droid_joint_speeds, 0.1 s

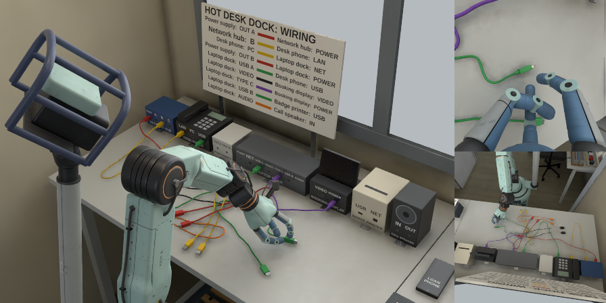R joints -10 -5 125 -51 39 171, 441 -45 42, 36 -40 -84, -58 -81 14, 23, tips 0 28 102, 18 10 147, -8 5 146. Torso joints 41. Base. Camera -501 -759 1179, 59 56 -58, 65 -76 -7

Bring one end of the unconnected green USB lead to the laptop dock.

[0.00, 0.00, 0.00, 0.00, 0.00, 0.00, 0.81, 0.000, 0.000, 0.000, -0.009, -0.005, -0.005, -0.039, 0.025, 0.000, 0.000, 0.000, 0.000, 0.00]
